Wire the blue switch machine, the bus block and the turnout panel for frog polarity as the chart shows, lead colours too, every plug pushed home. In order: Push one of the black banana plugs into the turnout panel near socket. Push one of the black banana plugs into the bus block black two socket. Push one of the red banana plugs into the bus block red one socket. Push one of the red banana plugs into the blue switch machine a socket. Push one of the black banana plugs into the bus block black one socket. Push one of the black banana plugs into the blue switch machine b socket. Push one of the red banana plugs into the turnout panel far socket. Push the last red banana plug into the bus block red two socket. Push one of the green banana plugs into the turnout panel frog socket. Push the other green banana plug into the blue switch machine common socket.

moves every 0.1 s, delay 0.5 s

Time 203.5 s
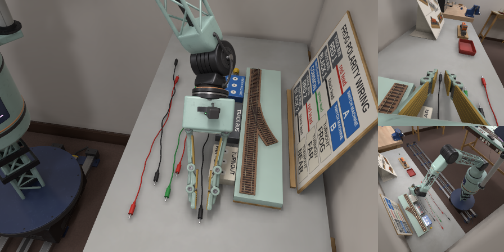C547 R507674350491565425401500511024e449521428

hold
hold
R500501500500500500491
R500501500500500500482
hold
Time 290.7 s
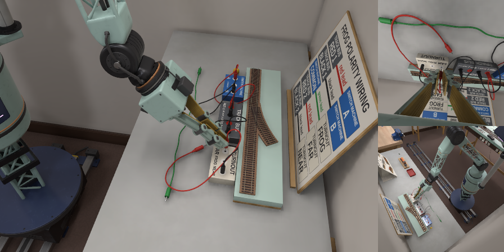C547 R520666391568573489518498598010e425494416

R500507500
R500508500
R500510500
R500512500
R500511501
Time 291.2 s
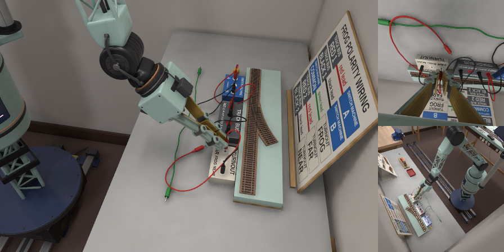C547 R520668391568572488519498598010e426495415

R500511501
R500506500
R499500500
R499499500
hold
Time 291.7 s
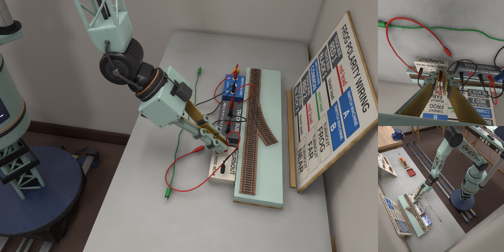C547 R520670391569571488519498598010e428498414

hold
hold
hold
hold
R500500500499500499513
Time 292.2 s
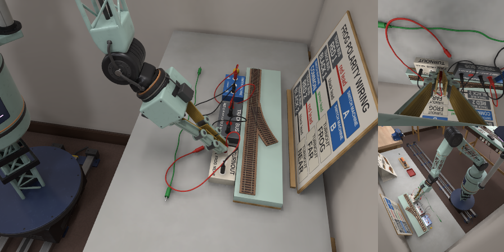C547 R520671391568573488519498598010e428498414

R500499501
hold
hold
hold
hold
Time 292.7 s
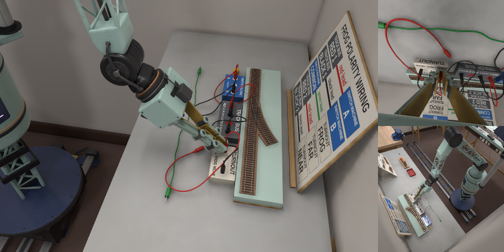C547 R519671391569571488519498598010e428498414

hold
hold
R499499500
R496494500
R492487501500501500500
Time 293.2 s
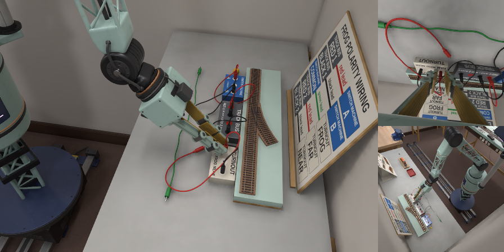C547 R519671392568572488519498598024e428498415

R488480503501504501500
R485478504502507502500
R486479505504512503500
R487482505507516503500
R490486505508518504500
R491490503508518504500
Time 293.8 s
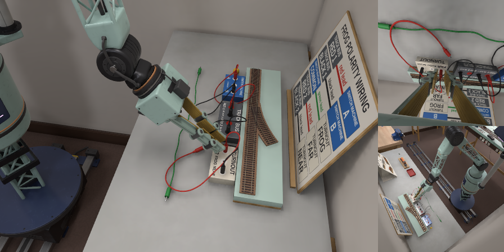C547 R517668392568572488520498598024e426495415

R493493503509518504500
R494495502509518503500
R496496503510517503500
R497497502510517503500
R497499500512516503500
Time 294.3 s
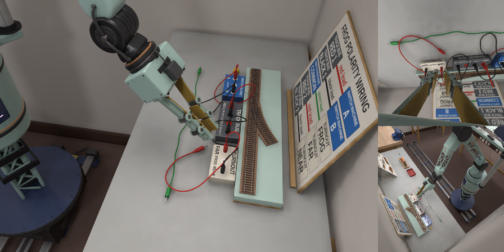C547 R511658394561576480543489590024e418485424

R497500501513514504500
R497500499514511506500
R498501499516508507500
R499501498517508507500
R500501498517508506500
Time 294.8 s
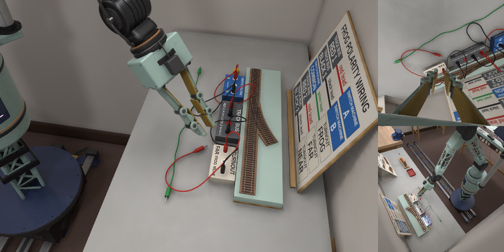C547 R508656395551583477569477569024e415480430

R500502498516510504500
R499503498516512502500
R499504499515514501500
R499503499514514500500
R498504499514514500500
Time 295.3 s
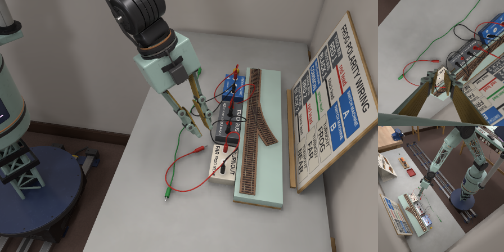C547 R507657395538592492583470547024e413480425

R498505498514514500500
R499505498514515500500
R499505499514514500500
R499506499514514499500
R498506498514514499500
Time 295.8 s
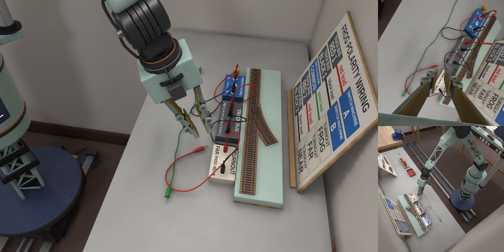C547 R506658395535593507592464517024e413483417

R498506499514514499500
R498506499514514499500
R498507499515514499500
R498507499515514500500
R499507499514514500500
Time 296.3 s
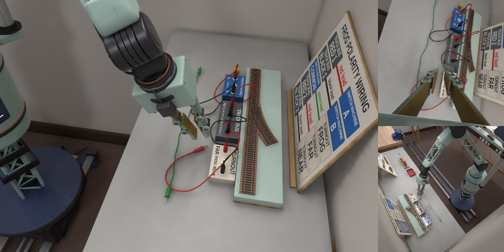C547 R505661394539590520592464484024e414487408

R499508501514514499500
R498508500514514499500
R498508499514514499500
R499508500514514499500
R499509500514514499500
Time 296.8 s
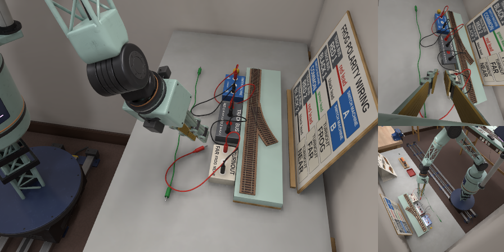C547 R505664394546584531583472452024e414491400

R499508500513513499500
R499507501511511499500
R499506501509509499500
R499505500507507499500
R500505500504505499500
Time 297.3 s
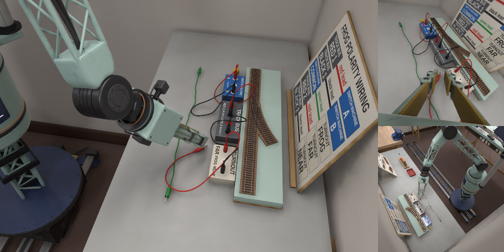C547 R504668394555575537567486427024e416497391

R500505501503503500500
R500504501
hold
R500501500
hold
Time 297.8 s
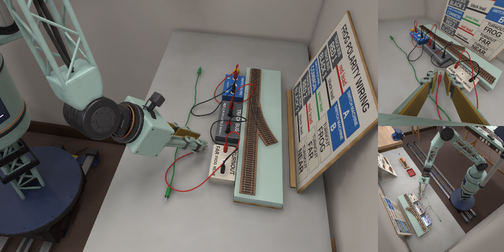C547 R504672394563568538553499415024e417503386

hold
R500507501500501500494
R500513501
R500514500500501499500
R499510499
R499506499
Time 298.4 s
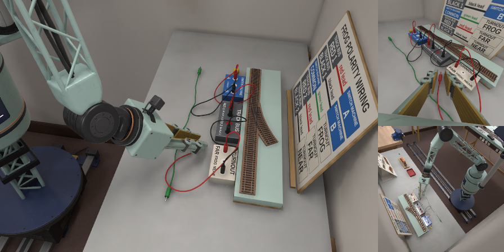C547 R504673394563567538552500414024e418505384

R500503500
R500502501499500501491
R501502501499500501491
R501502500500500500488
hold
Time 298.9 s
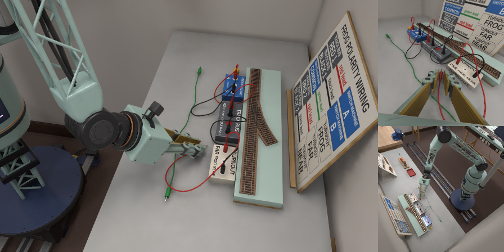C547 R504678394564567538551500414018e421509383

hold
hold
hold
hold
R501496500
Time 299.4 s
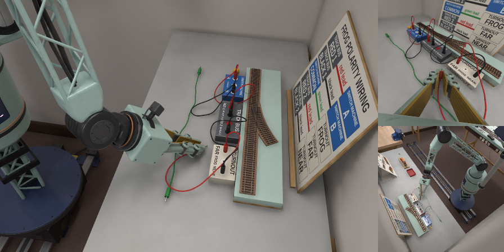C547 R503678394564567538551500414011e421509383

R501489500499500500500
R500482501496497500500
R500479502493493500500
R502480503490489500500
R503481503488487499500
R503483504487486499500
R502485505486485500500
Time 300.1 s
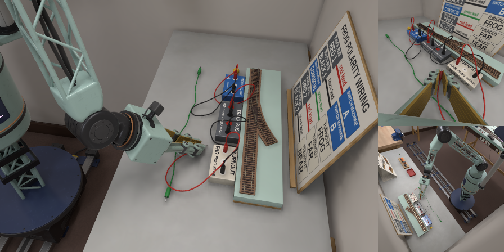C547 R504677394564567538551500414010e420508383

R503487506486485500500
R503488506486485500500
R503489506486486500500
R503490506486486500500
R503491506486486500500
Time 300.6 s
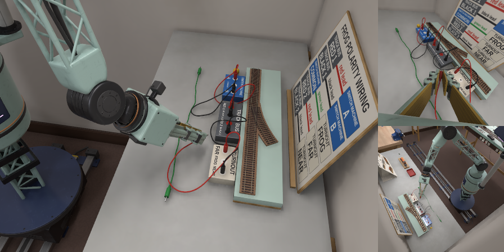C547 R504667396559572536566484426010e415497391

R503492507486486500500
R503492507486486500500
R503493507486485500500
R503493507486485500500
R503493508486486500500
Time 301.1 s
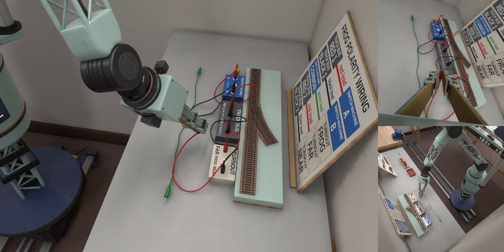C547 R506661399550581532582468452010e413490401

R503494508486486500500
R504495508486486500500
R503495507487485500500
R503495508487485499500
R503497507486485499500
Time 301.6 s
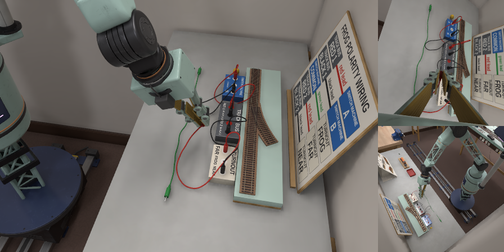C547 R507657402543587524590460485010e412484411

R503497508486486499500
R504497508486486499500
R503498508486486499500
R503499509485487498500
R503499510484489496500
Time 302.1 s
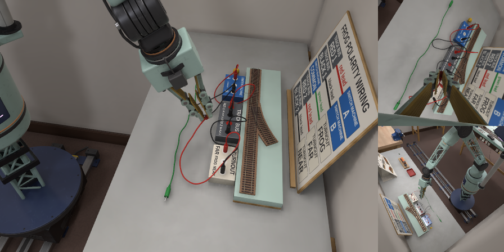C547 R509654406539591513589459519010e412481420

R504500511483492495500
R503502511482493494500
R504504510483491494500
R503505509484489495500
R504505508486487496500
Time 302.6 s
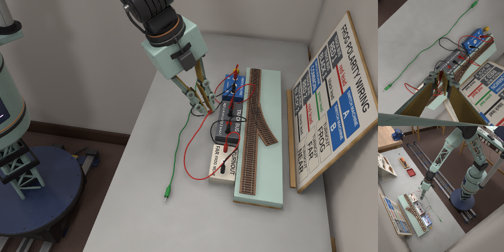C547 R511653410540592500579466551010e412478429

R506505507487485497500
R507506505488484498500
R508507505489484499500
R509509505490484498500
R511511504491483498500
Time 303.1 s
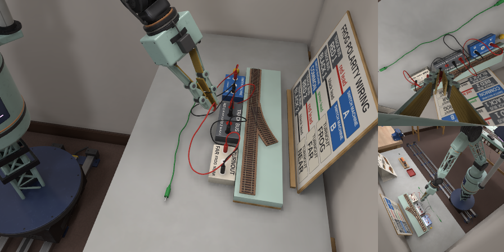C547 R513653415550585482566477572010e415478441

R512512503492484497500
R512513502493486498500
R511514500494489498500
R511514499496492498500
R509512499
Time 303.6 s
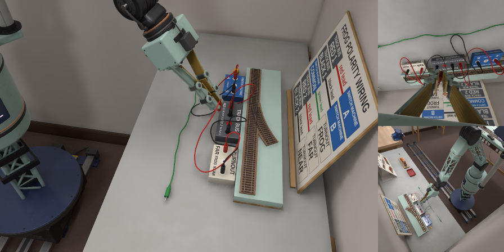C547 R517657418558579480542493591010e420482443

R507509499500498499500
R503504499
R501502499
R500501500
hold
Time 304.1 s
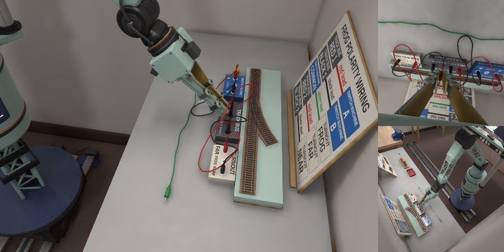C547 R523663419564575484520504598010e427490440

hold
R499503500499500500500
R498505500499500499500
R499507500
R500506500
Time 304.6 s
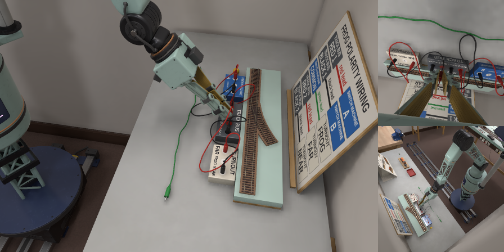C547 R525666419565574485518503598010e430492438

R500507501
R500508500
R499510500
R500512500
R499512500
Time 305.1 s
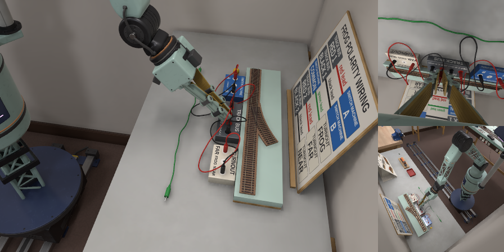C547 R525668419566574484519504598010e431494438

R500512500
R500506500
R500503500
R499502500
hold
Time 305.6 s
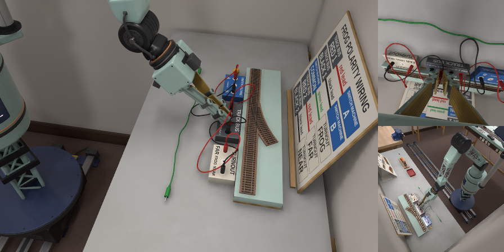C547 R525671419567572484519504598010e433496438

hold
R500498500
R501494500
R501490500
R499487500
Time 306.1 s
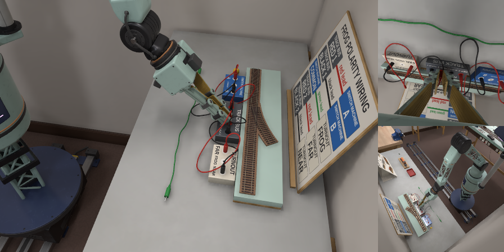C547 R525671419566573484519504598010e433496438

R493489498500500498500
R487495497500500497500
R484500497
R486504500
R494505513
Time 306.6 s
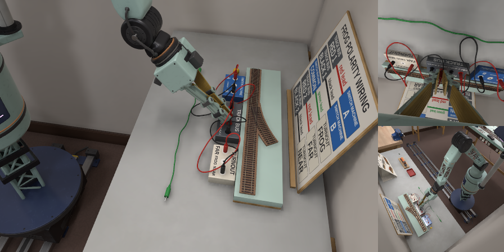C547 R525668419565574484519504598010e432495438

R502503526
R506500535
R506500533
R504499520
R501498501
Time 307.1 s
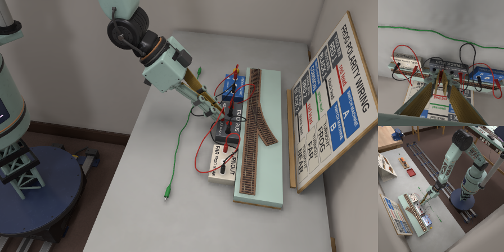C547 R519667418568572485519504598010e430492437

R498493475
R497489458
R504492464
R512499481
R513504496
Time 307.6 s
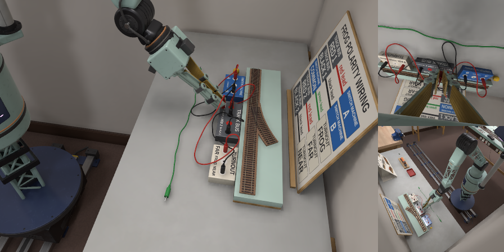C547 R521667432567572483519505598010e432493448

R508505501
R503503502
R501503501
hold
hold
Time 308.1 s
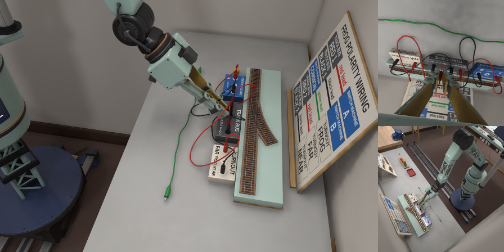C547 R523665418567573485518503598010e428491437

hold
R501503500501500500500
R501505500502500499500
R501507500
R500506500
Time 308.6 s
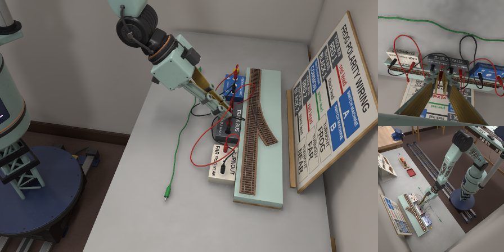C547 R524666419568572484519504598010e430493438

R500507500
R500509500
R500511500
R501512500
R500512500
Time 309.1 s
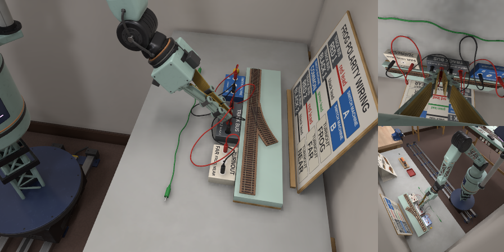C547 R525668419568572486519502598010e432494437

R500512500
R500505500
R500501500
R500500500
hold
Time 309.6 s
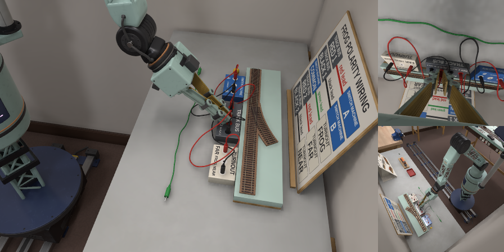C547 R525671419569571485519502598010e434497437

hold
R500500500500500500513
R500500500500500501500
hold
R500500500
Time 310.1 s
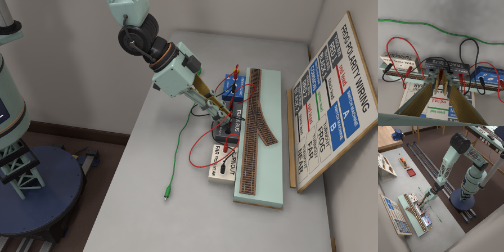C547 R525671419568572486519502598010e434497437

hold
hold
R498497500
R494490501
R489483501499499501500
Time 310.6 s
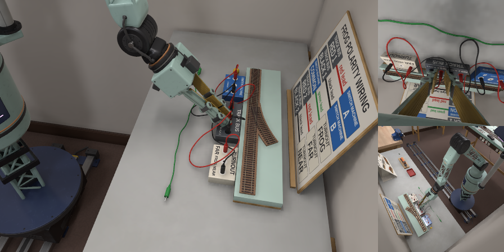C547 R525672419568572486519502598024e434498437

R484477500498497502500
R480475495497493505500
R477473488495488508500
R476476481493485510500
R478481478492484511500
R480487476491485512500
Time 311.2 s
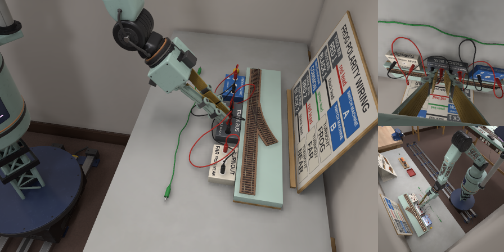C547 R522667419568572486518503598024e431494437

R482490476490486513500
R484492475490489514500
R484493474491494517500
R485495473492497518500
R487496474491497519500
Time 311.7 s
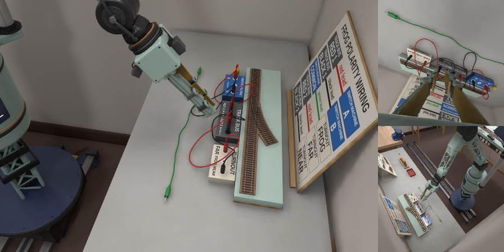C547 R510655411560579491494516599024e416480432

R489496472490495518500
R491498474489492516500
R491500478489489514500
R491502480488488513500
R491504480488488513500
